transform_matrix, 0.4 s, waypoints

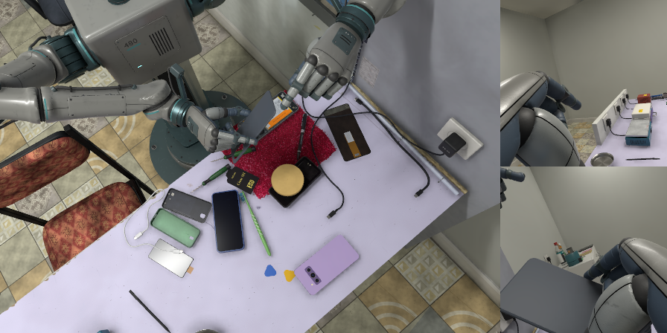R 499 98 227, 38 87 -30, 90 -28 33, 43, tips 15 4 122, 15 90 122, 6 33 75, -8 29 69, -17 30 61. L 553 172 386, 0 -73 -68, -61 53 -58, 55, tips 15 3 122, 15 -97 120, 6 -37 87, -9 -31 78, -19 -32 71. Camera 850 3 971, -34 7 -94, 48 87 -11
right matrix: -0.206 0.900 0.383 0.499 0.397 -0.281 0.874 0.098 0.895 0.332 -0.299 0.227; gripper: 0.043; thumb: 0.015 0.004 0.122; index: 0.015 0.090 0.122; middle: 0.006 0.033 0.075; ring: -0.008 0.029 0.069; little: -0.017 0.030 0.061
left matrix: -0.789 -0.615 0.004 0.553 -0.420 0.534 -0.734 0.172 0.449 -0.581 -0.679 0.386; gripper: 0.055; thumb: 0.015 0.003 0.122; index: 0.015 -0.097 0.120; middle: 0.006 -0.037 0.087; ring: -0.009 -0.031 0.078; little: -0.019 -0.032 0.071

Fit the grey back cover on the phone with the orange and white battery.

right matrix: -0.083 0.982 0.168 0.466 0.724 -0.057 0.687 0.114 0.685 0.179 -0.706 0.152; gripper: 0.028; thumb: 0.015 0.011 0.122; index: 0.015 0.085 0.123; ring: -0.008 0.029 0.067; little: -0.016 0.031 0.062
left matrix: -0.789 -0.614 0.004 0.552 -0.419 0.534 -0.734 0.172 0.449 -0.581 -0.679 0.386; index: 0.016 -0.097 0.120; middle: 0.006 -0.037 0.086; ring: -0.009 -0.031 0.077; little: -0.018 -0.032 0.070
